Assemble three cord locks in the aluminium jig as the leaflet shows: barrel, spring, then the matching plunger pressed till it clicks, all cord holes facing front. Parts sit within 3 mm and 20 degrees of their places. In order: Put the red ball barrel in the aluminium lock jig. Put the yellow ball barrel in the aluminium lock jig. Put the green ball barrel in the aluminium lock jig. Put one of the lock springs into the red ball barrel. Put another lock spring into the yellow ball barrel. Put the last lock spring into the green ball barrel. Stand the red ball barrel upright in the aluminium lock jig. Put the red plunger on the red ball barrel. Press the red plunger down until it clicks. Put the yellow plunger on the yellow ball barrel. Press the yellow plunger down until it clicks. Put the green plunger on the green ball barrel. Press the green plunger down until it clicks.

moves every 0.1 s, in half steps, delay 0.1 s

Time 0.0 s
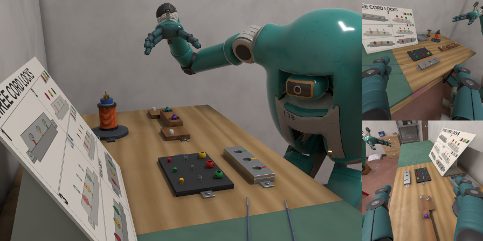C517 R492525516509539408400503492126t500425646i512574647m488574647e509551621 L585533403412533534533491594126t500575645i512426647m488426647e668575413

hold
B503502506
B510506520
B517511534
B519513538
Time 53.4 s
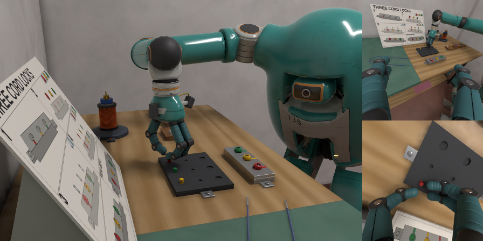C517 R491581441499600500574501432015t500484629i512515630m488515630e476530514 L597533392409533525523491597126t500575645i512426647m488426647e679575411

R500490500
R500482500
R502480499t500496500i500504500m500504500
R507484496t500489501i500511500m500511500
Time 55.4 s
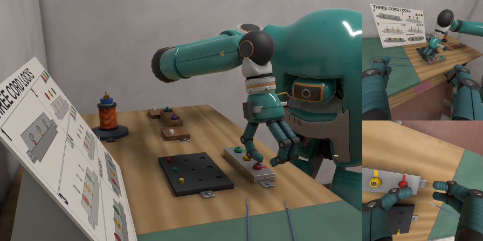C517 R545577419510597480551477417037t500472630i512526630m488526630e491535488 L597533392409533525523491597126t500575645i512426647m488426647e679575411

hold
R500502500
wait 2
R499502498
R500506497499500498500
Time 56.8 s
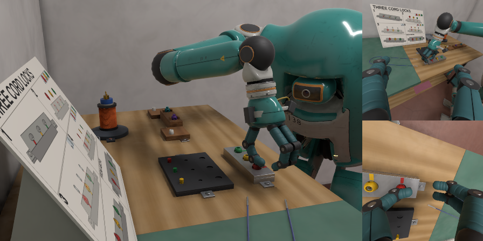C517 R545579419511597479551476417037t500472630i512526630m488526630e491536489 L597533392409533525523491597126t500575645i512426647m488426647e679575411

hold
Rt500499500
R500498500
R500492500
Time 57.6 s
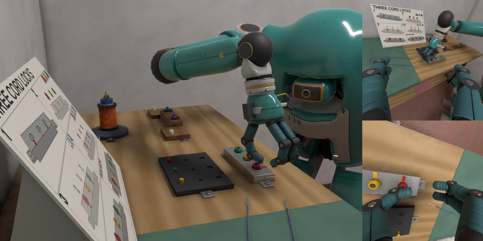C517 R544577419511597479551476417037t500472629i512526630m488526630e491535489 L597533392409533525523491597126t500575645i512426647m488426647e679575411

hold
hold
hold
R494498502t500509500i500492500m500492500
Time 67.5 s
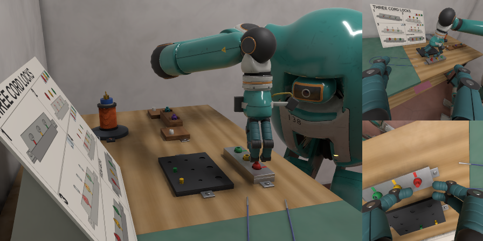C517 R539576425499599487500487401036t500473629i512526630m488525631e491532489 L597533392409533525523491597126t500575645i512426647m488426647e679575411

R505500472484500500500
R504504480490500501500
R502506490
R502506496
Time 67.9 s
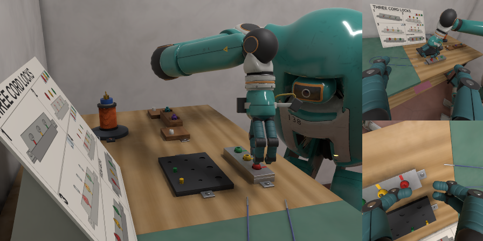C517 R539576419498597476500476403037t500472629i512526630m488526631e491533488 L597533392409533525523491597126t500575645i512426647m488426647e679575411

R500508500
R500510500
R498514501
R500518503
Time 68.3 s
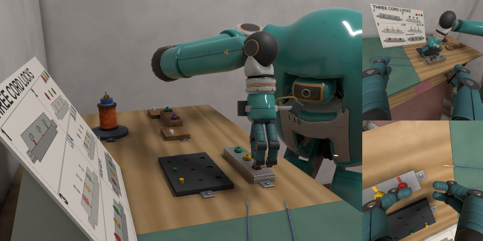C517 R540577418498597475500475403037t500472629i512526630m488526631e491534488 L597533392409533525523491597126t500575645i512426647m488426647e679575411

R498522504t500500501
R500526503
R498526501t500498503
Rt500497504
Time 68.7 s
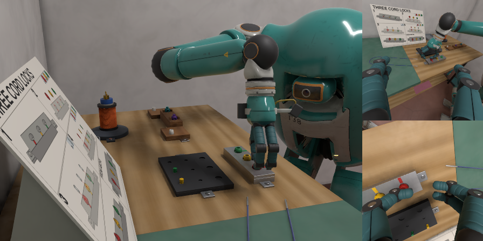C517 R540579419498597475501475403035t500475627i512526630m488526631e491535489 L597533392409533525523492597126t500575645i512426647m488426647e679575411

R497516497t500496505
R498506494497500500500t500496506
R498498494t500495506e497492503
R499494496t500495505
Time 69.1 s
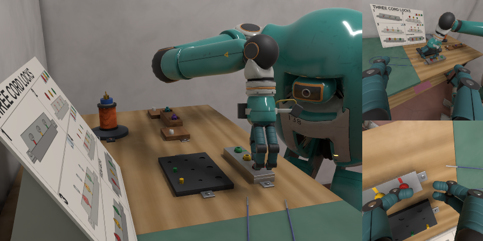C517 R540579419498597476501476403034t500475627i512526630m488526631e492535488 L597533392409533525523491597126t500575645i512426647m488426647e679575411

R499490498
R500488500
Rt500500499
Rt500502497
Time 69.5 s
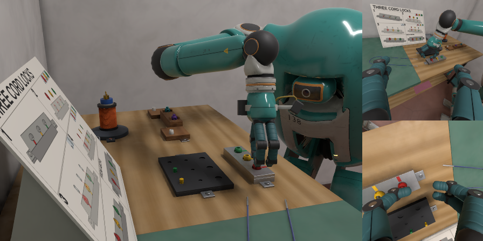C517 R540577418498597475501475403039t500470633i512526630m488526631e491533488 L597533392409533525523491597126t500575645i512426647m488426647e679575411

hold
Rt500502498
R498500501t500505499i500496500m500495500
R490496501503496500500t500511499i500490500
R477492498506494500500i500490500m500495499
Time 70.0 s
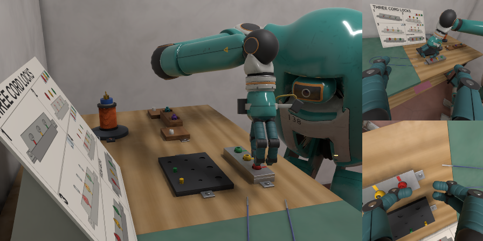C517 R539576418498597475500475403036t500473630i512526630m488525631e491533488 L597533392409533525523491597126t500575645i512426647m488426647e679575411

R456492495508490501500t500505500i500495500m500495500
R437492491511486501500t500499500i500497500m500495500
R417494490511486501500t500499500i500498500m500495500
R410496491513486502500t500502500
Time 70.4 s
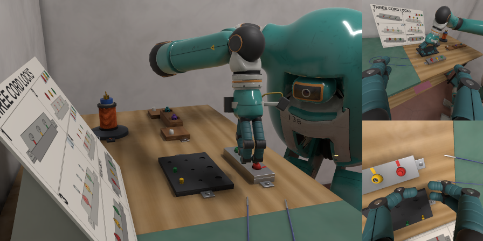C517 R530574418499598481508481402020t500481630i512517630m488519631e490531490 L597533392409533525523491597126t500575645i512426647m488426647e679575411

R404498490513486502500t500499500i500499500m500499500
R406502489513484502500t500501499i500499499m500499499
R413510491513484502500i500499500m500499500
R427520492513486502500
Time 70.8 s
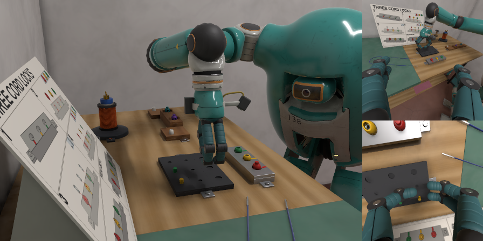C517 R513574416500599489517490402018t500481630i512516630m488516631e488528492 L597533392409533525523491597126t500575645i512426647m488426647e679575411

R449524493510490502500t500501500m500499500
R469526495505492503500t500502500i500501500
R485522497503496503500t500502501
R494516500
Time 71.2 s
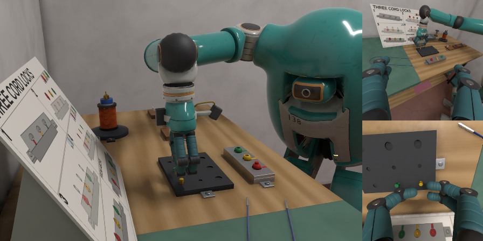C517 R498579415499600499527499404016t500482629i512515630m488515630e490529490 L597533392409533525523491597126t500575645i512426647m488426647e679575411

hold
R503502500
hold
hold
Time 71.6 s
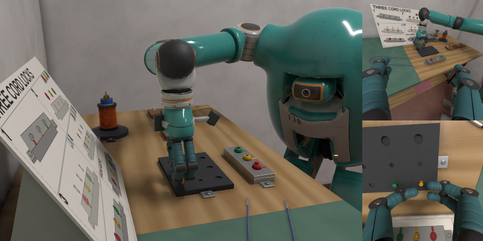C517 R498581415498600499527500404015t500483630i512516630m488515630e490530490 L597533392409533525523491597126t500575645i512426647m488426647e679575411

R498504501
R498510504501500502500
R500514503
R500514500
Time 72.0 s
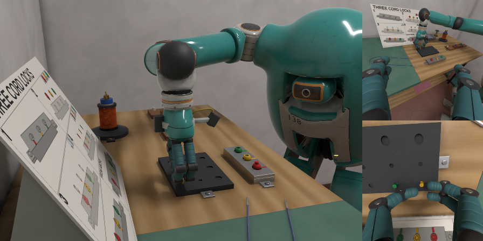C517 R498582415498600499527500404015t500483630i512516630m488515630e490530490 L597533392409533525523491597126t500575645i512426647m488426647e679575411

R500514500
R500512500
R500510500
hold
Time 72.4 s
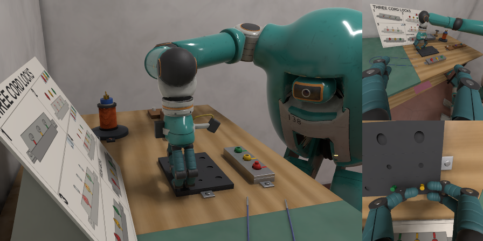C517 R498584415498600500527500404015t500483630i512516630m488515630e490532490 L597533392409533525523491597126t500575645i512426647m488426647e679575411

hold
R500502500t500504500i500496500m500496500
Rt500505500i500495500m500495500
hold
R500502500t500503500i500495500m500495500
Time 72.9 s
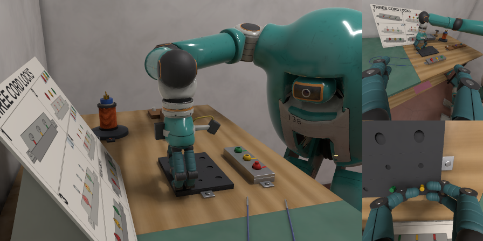C517 R498585415498600500527500404010t500486629i512513630m488513630e490532490 L597533392409533525523491597126t500575645i512426647m488426647e679575411

Rt500503500i500495500m500495500
Rt500503500
Rt500499500i500501500m500495500
Rt500500499i500500499m500501500
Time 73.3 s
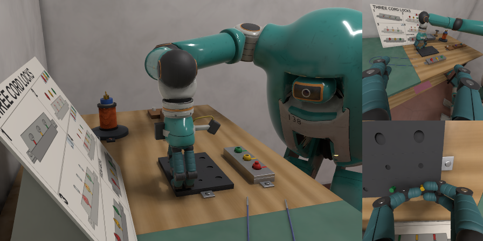C517 R498585415498600500527500404002t500489629i512509631m488507630e490532490 L597533392409533525523491597126t500575645i512426647m488426647e679575411

hold
Rt500501500i500498500m500501500
hold
hold
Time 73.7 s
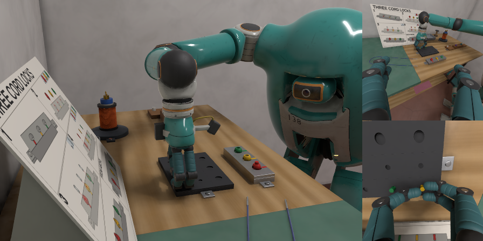C517 R498585415498600500527500404002t500489629i512510630m488507630e490532490 L597533392409533525523491597126t500575645i512426647m488426647e679575411

R500496500
R500488500e499488498
R500468500e497476500
R501454502
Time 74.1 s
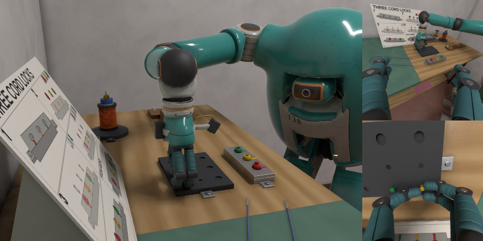C517 R498584415498600500527500404002t500489629i512509631m488507630e490531490 L597533392409533525523491597126t500575645i512426647m488426647e679575411

R508464506500502500500
R519482513
R539492527500504500500
R557494538500506500500
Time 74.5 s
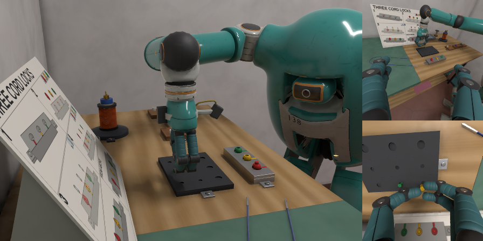C517 R500577417498600500526500403002t500489629i512509631m488507630e489528491 L597533392409533525523491597126t500575645i512426647m488426647e679575411

R572494549502506499500
R580496556502506499500
R585500559503508500500
R582500556503508500500e497502505
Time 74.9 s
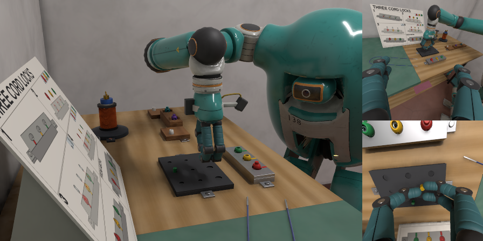C517 R515576427498600499522500402002t500489629i512509631m488507630e486529495 L597533392409533525523491597126t500575645i512426647m488426647e679575411

R577504552502506499500e500500500
R565506545502506499500
R546508532502504499500
R528506521502504499500
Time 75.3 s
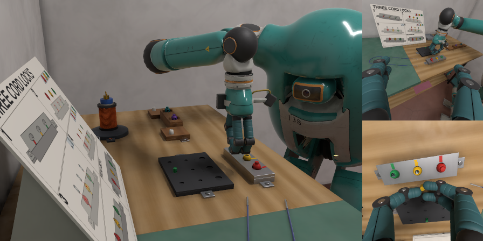C517 R531577437498600500517500401002t500489629i512509631m488507630e486530495 L597533392409533525523491597126t500575645i512426647m488426647e679575411

R513506510
R504506502
hold
hold
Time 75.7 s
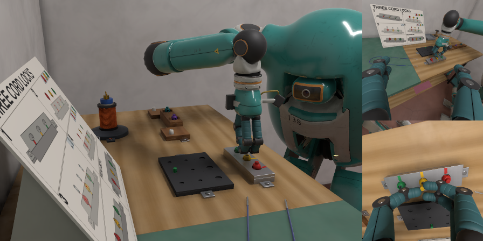C517 R535578440498600500515500401002t500489629i512509631m488507630e486531495 L597533392409533525523491597126t500575645i512426647m488426647e679575411

hold
R502502499497500500500
R502506499
R500510497
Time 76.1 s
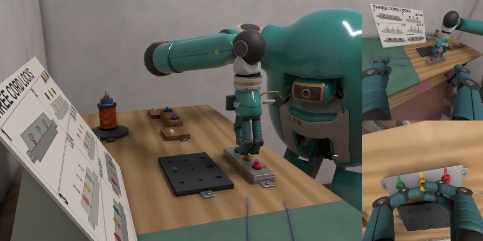C517 R535579440498600499515499401002t500489629i512509631m488507630e486531495 L597533392409533525523491597126t500575645i512426647m488426647e679575411

R500512497
R500510500
R500506500
Ri500499500
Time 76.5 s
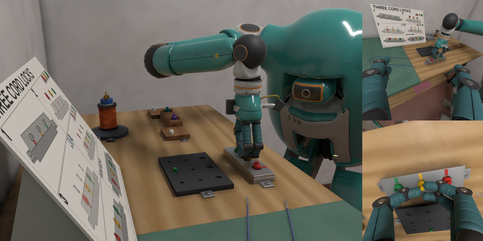C517 R535581440498600499515499401002t500489629i512509631m488507630e486533495 L597533392409533525523491597126t500575645i512426647m488426647e679575411

R500502500t500499500i500501500m500501500
Rt500497500i500502500m500503500
Rt500496500i500504500m500504500
Ri500504500
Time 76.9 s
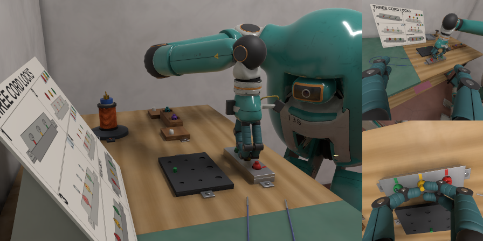C517 R535581440498600499515499401004t500488629i512510630m488508630e486533495 L597533392409533525523491597126t500575645i512426647m488426647e679575411

Rt500497500
hold
Rm500501500
Rt500501500m500503500
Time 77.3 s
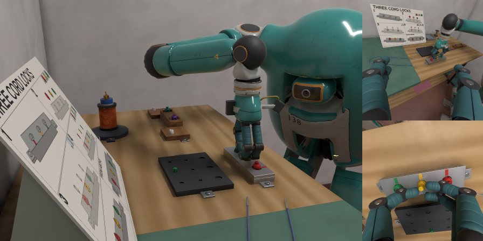C517 R535581440498600499515499401010t500485629i512513631m488510630e486533495 L597533392409533525523491597126t500575645i512426647m488426647e679575411

hold
hold
hold
R500494500
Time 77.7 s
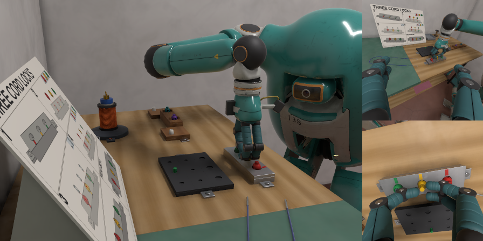C517 R535581440498600499515499401011t500486629i512513631m488513630e486533495 L597533392409533525523491597126t500575645i512426647m488426647e679575411

R500490500499500498500t500496500i500504500m500504500
R502484499493500498500t500487500i500513500m500513500
R502480496489500499500
R504482489485500497500
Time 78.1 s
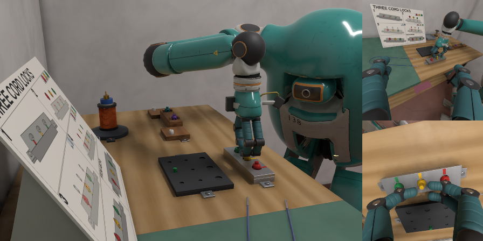C517 R535578439499600496515496401024t500479629i512520631m488520630e485532496 L597533392409533525523491597126t500575645i512426647m488426647e679575411

R506486479480500496500
R508492469478500496500t500498501
R508496467479500497500t500499500
R508500472485500497500
